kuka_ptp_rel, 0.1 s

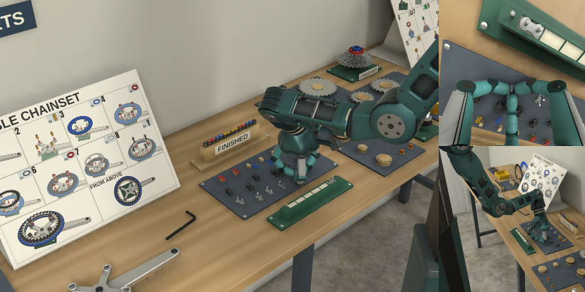R joints -63 18 69 -37 -103 -69, 304 299 -2, 0 0 -100, -63 77 0, 12, tips 0 -14 136, 12 7 136, -12 7 136. Torso joints 823. Base. Camera -808 364 843, 82 9 -56, 9 -100 -3

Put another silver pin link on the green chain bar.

PTP_REL {A1 -0.02, A2 -0.12, A3 0.63, A4 -0.07, A5 -0.41, A6 -0.29}
GRIP(0.0)
